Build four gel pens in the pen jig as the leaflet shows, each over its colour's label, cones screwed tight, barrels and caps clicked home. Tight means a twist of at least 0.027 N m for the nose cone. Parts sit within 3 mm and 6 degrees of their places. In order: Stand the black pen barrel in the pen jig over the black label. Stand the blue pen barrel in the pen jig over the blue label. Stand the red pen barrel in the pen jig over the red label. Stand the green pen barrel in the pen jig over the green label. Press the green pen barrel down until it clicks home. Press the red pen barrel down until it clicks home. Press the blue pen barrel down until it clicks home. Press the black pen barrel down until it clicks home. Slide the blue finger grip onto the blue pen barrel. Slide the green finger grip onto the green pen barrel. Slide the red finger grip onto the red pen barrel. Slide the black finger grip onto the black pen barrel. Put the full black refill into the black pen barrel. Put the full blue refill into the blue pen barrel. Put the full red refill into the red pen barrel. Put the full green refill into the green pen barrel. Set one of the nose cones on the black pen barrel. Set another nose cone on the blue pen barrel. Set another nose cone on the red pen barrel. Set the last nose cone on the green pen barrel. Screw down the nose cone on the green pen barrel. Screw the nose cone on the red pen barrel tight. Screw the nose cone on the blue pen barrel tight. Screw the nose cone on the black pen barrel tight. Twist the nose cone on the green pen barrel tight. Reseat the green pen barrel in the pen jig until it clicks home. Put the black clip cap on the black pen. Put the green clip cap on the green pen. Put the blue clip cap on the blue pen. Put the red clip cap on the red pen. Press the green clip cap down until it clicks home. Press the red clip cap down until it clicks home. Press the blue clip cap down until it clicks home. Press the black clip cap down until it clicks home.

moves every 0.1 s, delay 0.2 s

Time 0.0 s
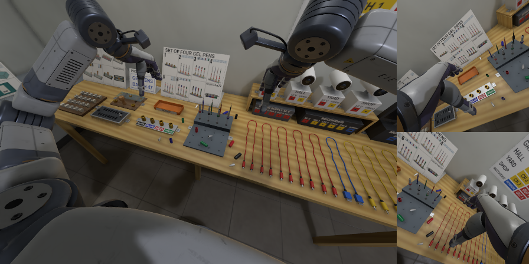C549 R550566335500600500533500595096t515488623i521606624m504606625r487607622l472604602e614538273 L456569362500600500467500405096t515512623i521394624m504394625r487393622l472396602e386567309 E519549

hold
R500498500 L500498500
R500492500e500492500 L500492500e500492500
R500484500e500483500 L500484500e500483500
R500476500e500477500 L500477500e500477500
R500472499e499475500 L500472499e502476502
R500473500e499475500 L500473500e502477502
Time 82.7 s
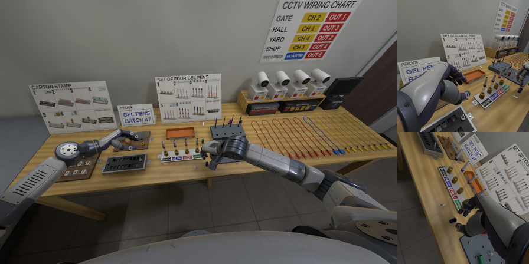C549 R512651332499600500430499572024t515527624i524566625m506567625r490540566l479539559e606611282 L426630342572568511486530406024t515473624i521434626m504434626r488433622l473431609e369599234 E493549

R500520501
R500516500
R500512500
hold
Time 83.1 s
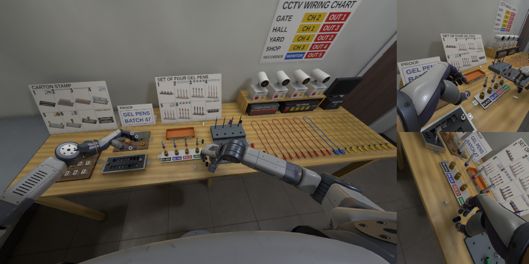C549 R512659332499600499430500572024t515527624i524566625m506567625r490540566l479539559e605614280 L426630342572568511486530406024t515473624i521434626m504434626r488433622l473431609e369599234 E493549

R500502500
hold
hold
hold
Rt500504500i500495500m500495500
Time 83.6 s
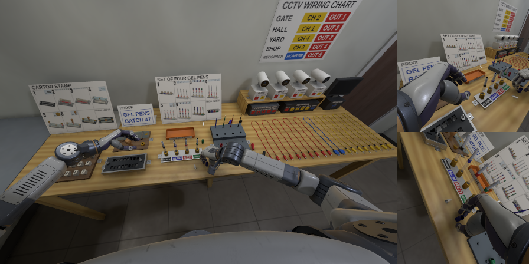C549 R512662332499600500430500572024t515527624i524566625m506567625r490540566l479539559e604614280 L426630342572568511486530406024t515473624i521434626m504434626r488433622l473431609e369599234 E493549

hold
Rt500504500i500494500m500495500
Rt500504500i500494500m500495500
Ri500494500m500495500
Rt500504500i500494500m500495500
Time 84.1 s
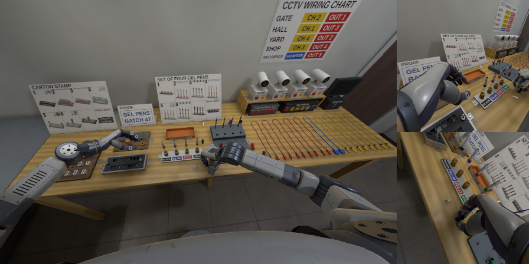C549 R512662332499600500430500572013t515532624i524559626m506561625r490540566l479539559e604614279 L426630342572568511486530406024t515473624i521434626m504434626r488433622l473431609e369599234 E493549

Rt500504500i500494500m500495500
Rt500499500i500499499m500495500
Rt501504499i499497499m500499499r500500499
Rt501508497i499497498m500499498r500500497l500500498
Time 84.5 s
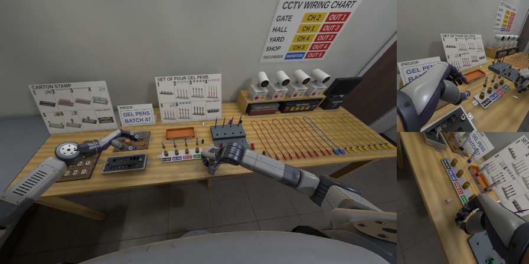C549 R512662332499600500430500572007t515533625i524555626m506556626r490540566l479539559e604614280 L426630342572568511486530406024t515473624i521434626m504434626r488433622l473431609e369599234 E493549

Rt500507498i499497499m500500499
Ri499496499m500498499r500500497l500500497
Rr500500497
Rm500497499r500501498l500501498
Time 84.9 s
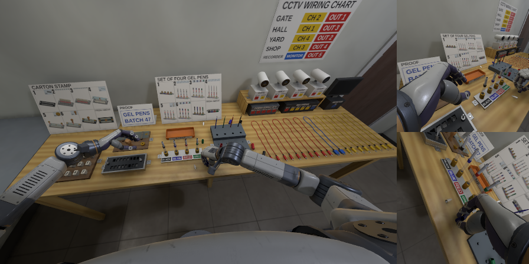C549 R512662332499600500430500572007t515534624i524555626m506557625r490540564l479539558e604614280 L426630342572568511486530406024t515473624i521434626m504434626r488433622l473431609e369599234 E493549

hold
R500497500
R499484501
R496468502r500500499
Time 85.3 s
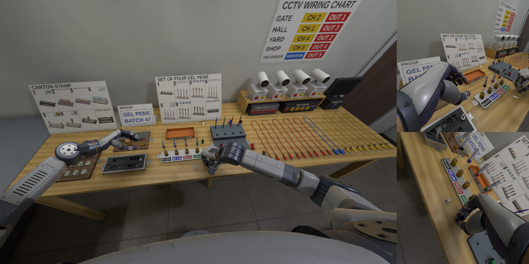C549 R512662332499600500430500572006t515534624i524554626m506556625r490541561l478540555e604614279 L426630342572568511486530406024t515473624i521434626m504434626r488433622l473431609e369599234 E493549

R489456505t501506499
R482451506500499500500l500500499
R478450508
R476450510m500497499r500501499e475488534
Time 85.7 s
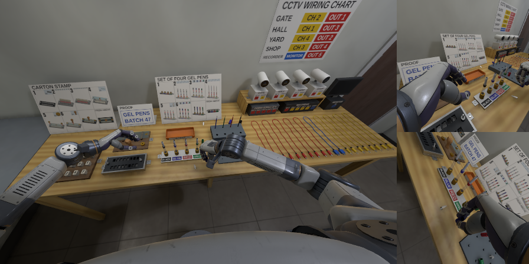C549 R509648333499600500430500572006t515534624i524554626m506557625r490541561l478540555e603612284 L426630342572568511486530406024t515473624i521434626m504434626r488433622l473431609e369599235 E493549

R470456512500499499500
R463465514t501506498
R455480517500498500500
R450491519500498500500
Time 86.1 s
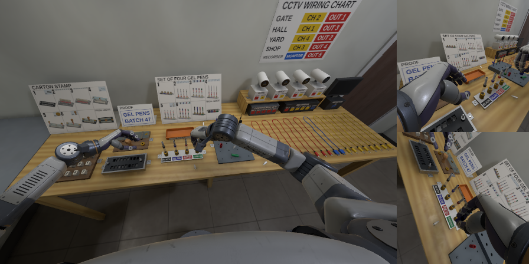C549 R496628338500600500429500571006t515534624i524554626m506557626r490542560l478540554e589607300 L426630342572568511486530406024t515473624i521434626m504434626r488433622l473431609e369599235 E493549

R450499520500498500500
R453502518
R464503514
R476503509501499500500
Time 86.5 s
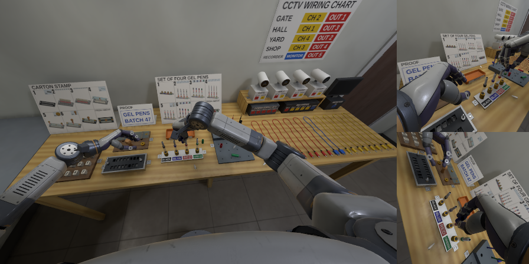C549 R476626346500600499427501569006t515534624i524554626m506557626r490542560l478540554e569606309 L426630342572568511486530406024t515473624i521434626m504434626r488433622l473431609e369599234 E493549

R489502505
R496501502
hold
R500500500500500501500
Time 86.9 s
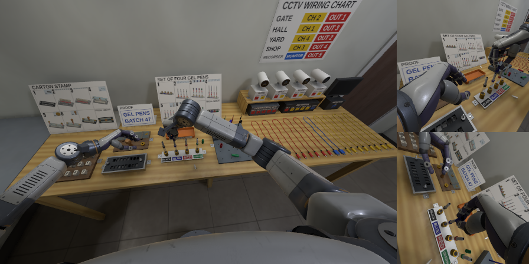C549 R470627349501600500427500568006t515534624i524554626m506557626r490542560l478540554e563605310 L426630342572568511486530406024t515473624i521434626m504434626r488433622l473431609e369599234 E493549

hold
hold
hold
R501501500501500502500
R501502500502500505500
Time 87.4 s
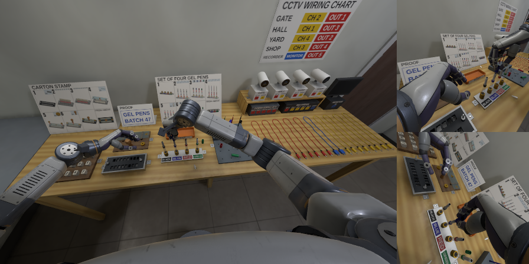C549 R470627349500600500427500568006t515534624i524554626m506557626r490542560l478540554e563605310 L426630342572568511486530406024t515473624i521434626m504434626r488433622l473431609e369599234 E493549

R501502500502500505500m500496498r500500499l501500499
R500501500502500504500
hold
hold
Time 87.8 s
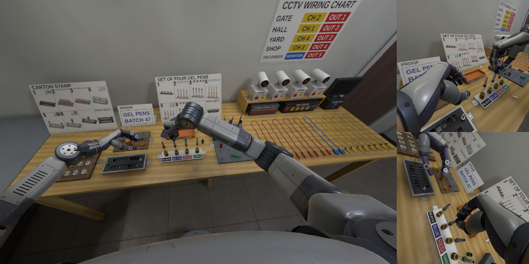C549 R470627349494600502427494568006t515534624i524554626m506556625r490542559l479540554e565607308 L426630342572568511486530406024t515473624i521434626m504434626r488433622l473431609e369599234 E493549

hold
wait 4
R500502500498500501500
R501503500497500501500
R501504501
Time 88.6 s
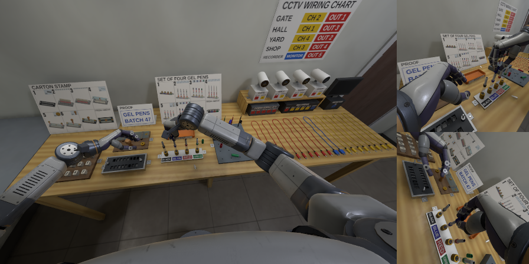C549 R469627349493600503427493568006t515534624i524554626m506556625r490542559l479540553e566608308 L426630342572568511486530406024t515473624i521434626m504434626r488433622l473431609e369599234 E493549

R500504500
R500505500
R500504500
hold
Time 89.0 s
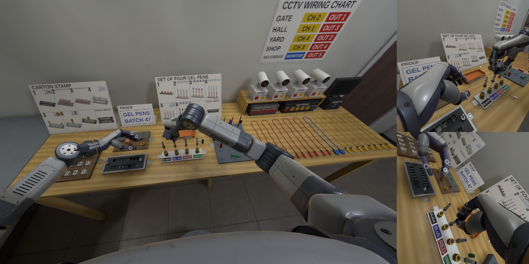C549 R470629349492600500427494568006t515534624i524554626m506556625r490542559l479540553e566609307 L426630342572568511486530406024t515473624i521434626m504434626r488433622l473431609e369599234 E493549

R500501500
hold
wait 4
R500511500
R500522500
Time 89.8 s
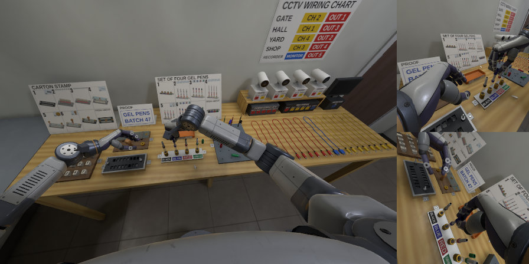C549 R470630349492600500427494568006t515534624i524554626m506556625r490542559l479540553e566609307 L426630342572568511486530406024t515473624i521434626m504434626r488433622l473431609e369599234 E493549

R500523500
R500515500
R500507500
hold
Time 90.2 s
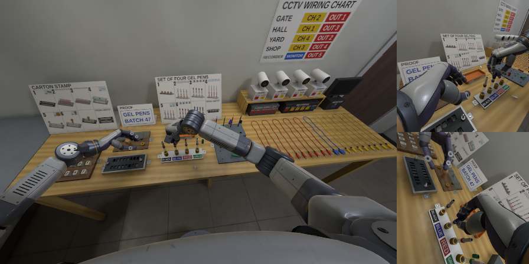C549 R470637349492600500427494568006t515534624i524554626m506556625r490542559l479540553e566612305 L426630342572568511486530406024t515473624i521434626m504434626r488433622l473431609e369599234 E493549

hold
R500500500t500505499i500498499m500497499
Rt500502500i500499500m500499500
Rt500499500i500501500m500501500
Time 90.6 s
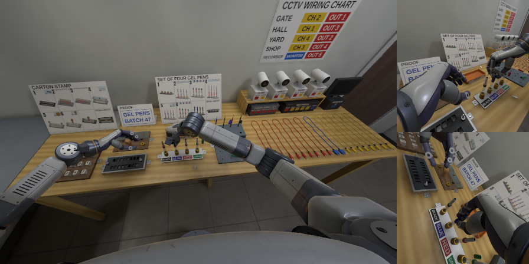C549 R470638349492600500427494568006t515534624i524554626m506556625r490542559l479540553e567612304 L426630342572568511486530406024t515473624i521434626m504434626r488433622l473431609e369599234 E493549

Rt500497500i500503500m500503500
Rt500495500i500506500m500505500
Rt500492500i499512499m500510500r500499503l500500502
Rt500497500m500507500r500499505l500499504
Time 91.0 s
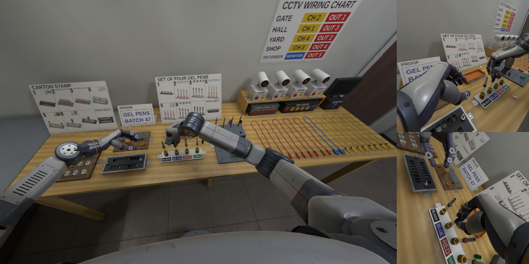C549 R470638349492600500427494568011t515532625i524556626m506559625r490542559l479540553e567612304 L426630342572568511486530406024t515473624i521434626m504434626r488433622l473431609e369599234 E493549

Ri500505500m500503500
Rr500499503l500499504
Rr500500502l500500502
Rr500500502l500500502
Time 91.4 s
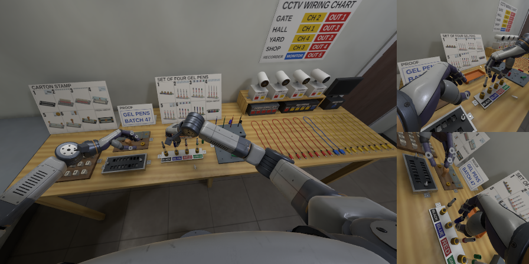C549 R470638349492600500427494568024t515527625i524567625m506566626r490541563l479539557e567612304 L426630342572568511486530406024t515473624i521434626m504434626r488433622l473431609e369599234 E493549

hold
hold
R500483500t500499500m500501500
R501466501e499485513
R506458507500501500500
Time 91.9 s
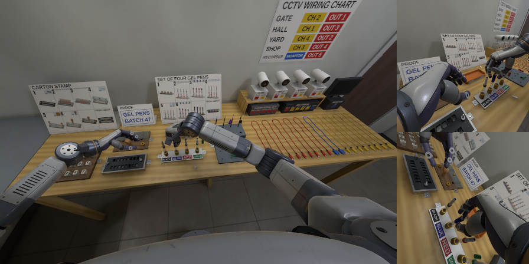C549 R470638349492600500427494568023t515528625i524566626m506566626r490540566l478539560e567612304 L426630342572568511486530406024t515473624i521434626m504434626r488433622l473431609e369599234 E493549

R515464515499501499500
R527477527499501498500
R536491536500501497500
R541500541500502497500
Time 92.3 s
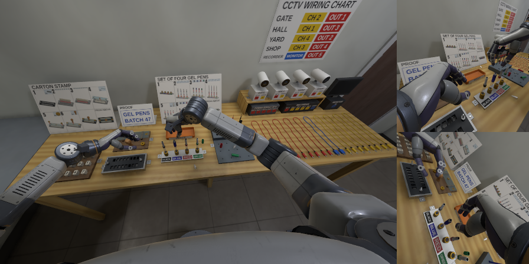C549 R474622353493600500428495569025t515527625i524566626m506567626r490540566l478539560e567605309 L426630342572568511486530406024t515473624i521434626m504434626r488433622l473431609e369599235 E493549

R541501541500502497500
R541506538500502497500
R540513533500501497500
R535530518500501498500
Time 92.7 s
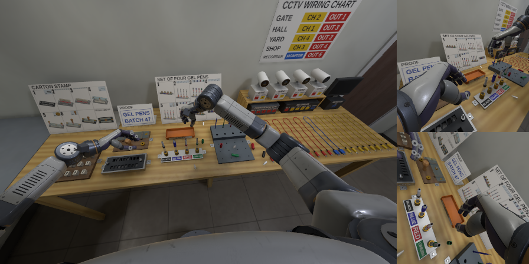C549 R492622371498600500429498571025t515527625i524566626m506567626r490540566l478539560e576599311 L426630342572568511486530406024t515473624i521434626m504434626r488433622l473431609e369599234 E493549

R527543502
R519552490
R514549486
R509540486
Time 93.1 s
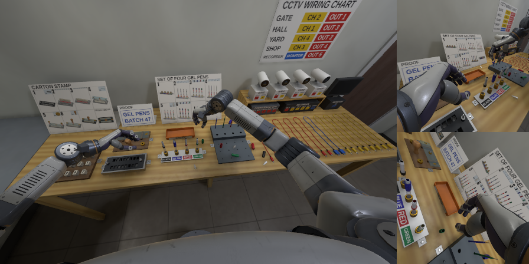C549 R504637374500600500430500571025t515527625i524566626m506567626r490540566l478539560e584604305 L426630342572568511486530406024t515473624i521434626m504434626r488433622l473431609e369599234 E493549

R507528491e508508489
R503515495
hold
R500500500
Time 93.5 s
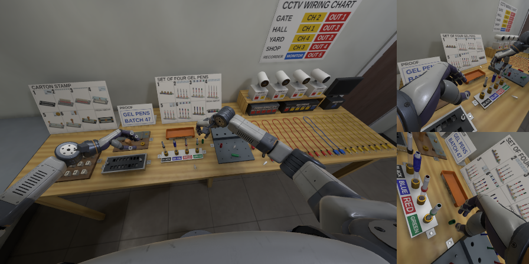C549 R507650370500600500430500571025t515527625i524566626m506567626r490540566l478539560e587609300 L426630342572568511486530406024t515473624i521434626m504434626r488433622l473431609e369599234 E493549

hold
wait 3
R500510499
R501519499501500500500
R501524499
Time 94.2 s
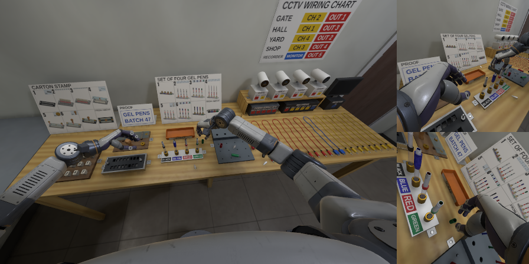C549 R507650370499600500430500571025t515527625i524566626m506567626r490540566l478539560e587609300 L426630342572568511486530406024t515473624i521434626m504434626r488433622l473431609e369599234 E493549

R500521499501500500500
R500516499
R500512500501500500500
hold
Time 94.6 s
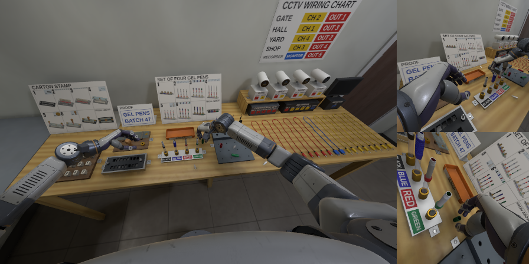C549 R507658369500600501430499571025t515527625i524566626m506567626r490540566l478539560e586611298 L426630342572568511486530406024t515473624i521434626m504434626r488433622l473431609e369599234 E493549

hold
hold
Rt500506500i500494500m500494500
R500500500
Rt500506500i500493500m500494500
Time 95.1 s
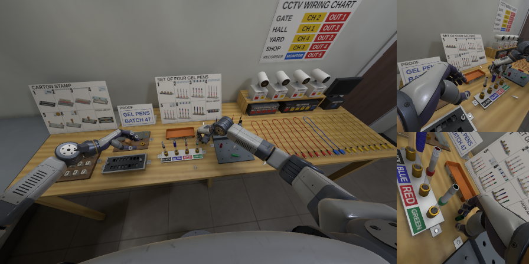C549 R507661369500600502430499571025t515527625i524566626m506567626r490540566l478539560e586613297 L426630342572568511486530406024t515473624i521434626m504434626r488433622l473431609e369599234 E493549

Rt500505500i500493500m500494500
Rt500505500i500493500m500494500
Rt500503500i499493500m500494500
Rt500504499i499497499m500498499
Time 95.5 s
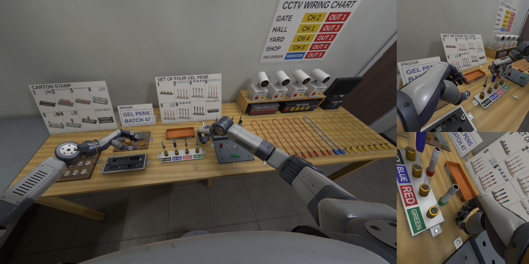C549 R507661369500600502430498571009t515534625i524557626m506558626r490540566l478539560e586613297 L426630342572568511486530406024t515473624i521434626m504434626r488433622l473431609e369599234 E493549

Rt501508497i499497498m500498498r500500498l501500498
Ri499498498r500500497
Rt501507498i500500499l501500497
Rt501506499i500501499r500500497
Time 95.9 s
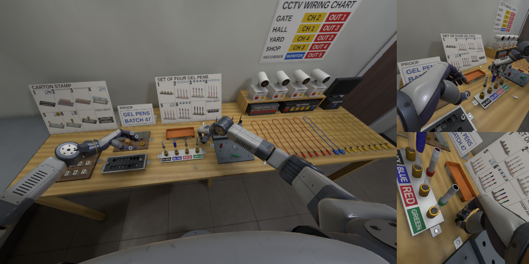C549 R507661369500600502430498571006t515534625i524553626m506557626r490541565l479539559e586613297 L426630342572568511486530406024t515473624i521434626m504434626r488433622l473431609e369599234 E493549

Ri500501499l500501498
Rt501506498i500501499r499501498
Ri500501499l500501499
R499492499
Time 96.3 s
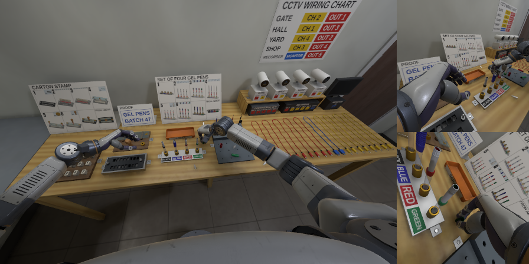C549 R507661369500600502430498571006t515534625i524553626m506557625r491540562l479539556e586613297 L426630342572568511486530406024t515473624i521434626m504434626r488433622l473431609e369599234 E493549

R499476499
R497461495
R494453489
R492450484499499500500
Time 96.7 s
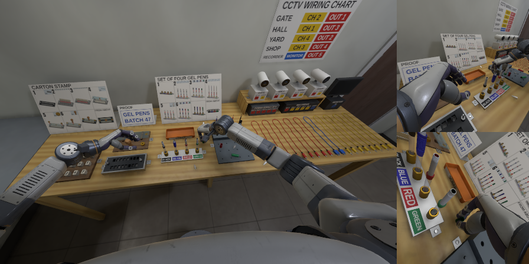C549 R507655369499600502430498571006t515533625i524553626m506557625r490541561l479540555e587610298 L426630342572568511486530406024t515473624i521434626m504434626r488433622l473431609e369599234 E493549

R491449482i500501498
R489453480499499499500t501507498l500500499
R487458476499498499500t501508498i500499498r500500499e498487511
R486471475e498491508
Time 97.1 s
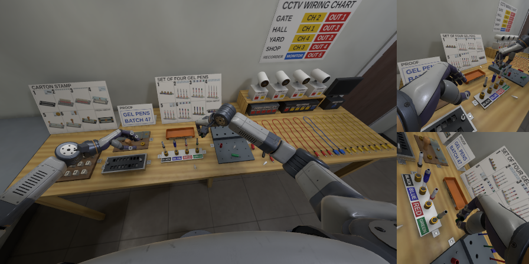C549 R504635362499600501429499571006t515534624i524554626m506557625r490541561l479540555e589606302 L426630342572568511486530406024t515473624i521434626m504434626r488433622l473431609e369599234 E493549

R489489478499498500500t500506499i499497499
R492501485i499496499r500501499
R496503493499499500500
hold
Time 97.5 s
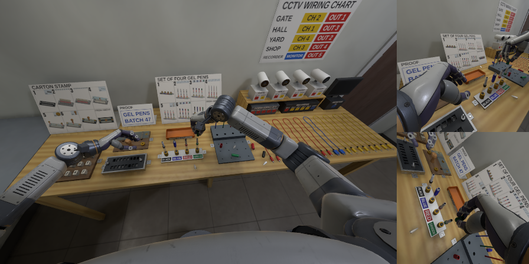C549 R499626353500600501428500569006t515535624i524556625m506558626r490541560l478540554e588604303 L426630342572568511486530406024t515473624i521434626m504434626r488433622l473431609e369599235 E493549

hold
hold
hold
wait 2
R500503499502500498500
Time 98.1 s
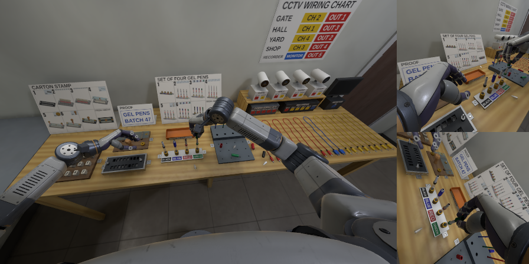C549 R498626352500600500427500569006t515535625i524555626m506558626r490542559l478540554e588604303 L426630342572568511486530406024t515473624i521434626m504434626r488433622l473431609e369599234 E493549

R500506498504500497500
R500506498504500498500
R500505499
R500505500
R500504500
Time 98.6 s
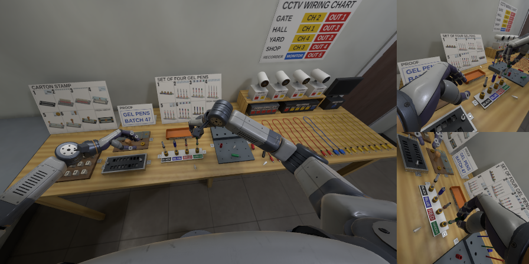C549 R498628352503600504427499569006t515535625i524555626m506558626r490542559l478540554e588605303 L426630342572568511486530406024t515473624i521434626m504434626r488433622l473431609e369599234 E493549

R500503500
R500501500
hold
hold
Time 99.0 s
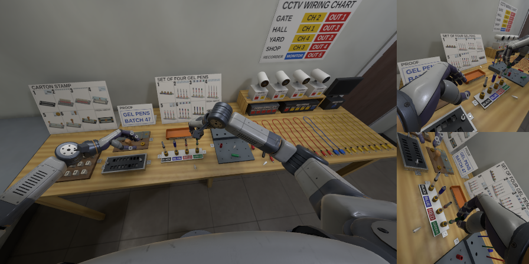C549 R498630352503600504427499569006t515535625i524555626m506558626r490542559l478540554e588606302 L426630342572568511486530406024t515473624i521434626m504434626r488433622l473431609e369599234 E493549

hold
hold
hold
R500511500
R500522500
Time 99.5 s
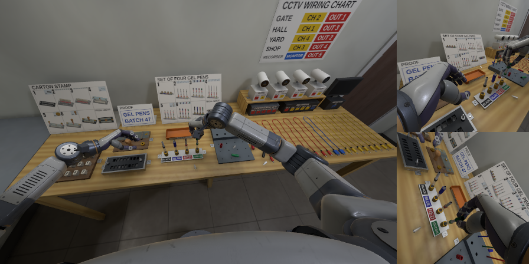C549 R498630352503600504427499569006t515535625i524555626m506558626r490542559l478540554e588606302 L426630342572568511486530406024t515473624i521434626m504434626r488433622l473431609e369599234 E493549

R500524500
R500515500
R500507500
hold
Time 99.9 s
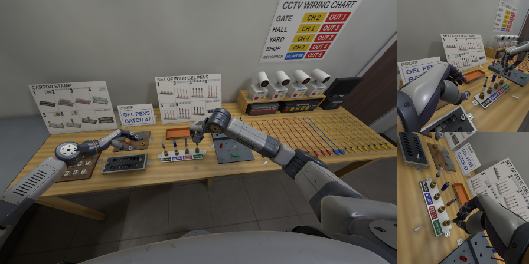C549 R498637352503600504427499569006t515535625i524555626m506558626r490542559l478540554e588608300 L426630342572568511486530406024t515473624i521434626m504434626r488433622l473431609e369599234 E493549

R500500500
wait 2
Rt500503499i499499499m500498499
R500500500t500501500i500499500m500499500
Rt500498500i500502500m500502500
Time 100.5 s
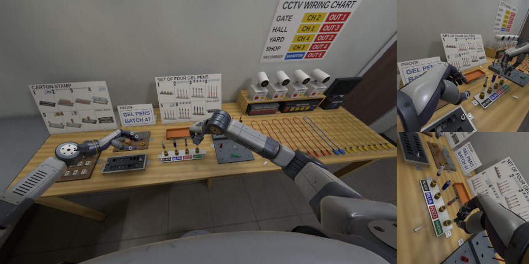C549 R498638352503600504427499569006t515535625i524555626m506558626r490542559l478540554e588609299 L426630342572568511486530406024t515473624i521434626m504434626r488433622l473431609e369599234 E493549

Rt500496500i500504500m500505500
Rt500491500i500512500m500509500r500499502l500500501
Rt500494500i500510500m500507500r500500502l500500502
Ri499505500m500503500r500501503
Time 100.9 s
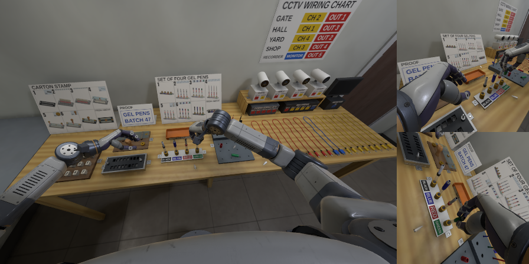C549 R498638352503600504427499569017t515530625i524561626m506563626r490542560l478540554e588609299 L426630342572568511486530406024t515473624i521434626m504434626r488433622l473431609e369599234 E493549

Rr500500503l500500502
Rt500501500
Rr500500502l500500502
Rr500500502
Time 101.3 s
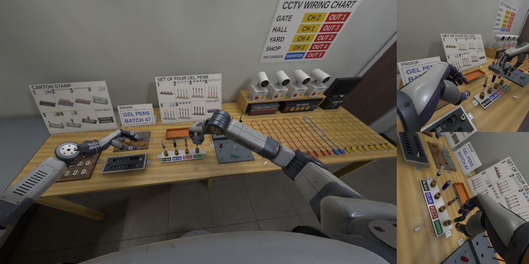C549 R498638352503600504427499569023t515528625i523566626m506566626r490542564l478540558e588609299 L426630342572568511486530406024t515473624i521434626m504434626r488433622l473431609e369599234 E493549

Rl501500501
Rr500499501
R500498500t500499500l501499501
R500485500r500499501
R500470500
R501459501
R505457501
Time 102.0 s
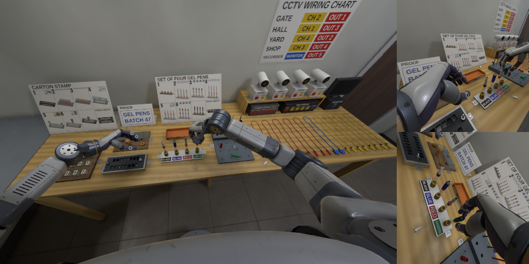C549 R498636352503600504427499569024t515527625i523566626m506566626r490541566l479539559e588608300 L426630342572568511486530406024t515473624i521434626m504434626r488433622l473431609e369599234 E493549

R521468505499500500500
R539483509498501501500
R550496512498502501500
R551501512498502501500
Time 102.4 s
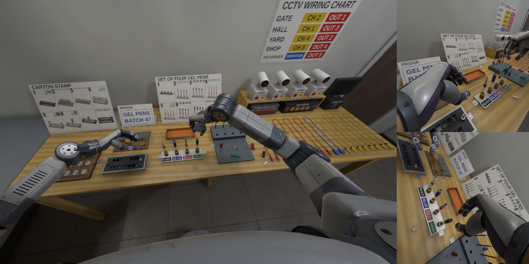C549 R502620352503600504427499569024t515527625i523566626m506566626r490540566l479539559e590602304 L426630342573568511486530406024t515473624i521434626m504434626r488433622l473431609e370599234 E493549

R547511511498502501500
R543521510498502501500
R532535507
R522543505
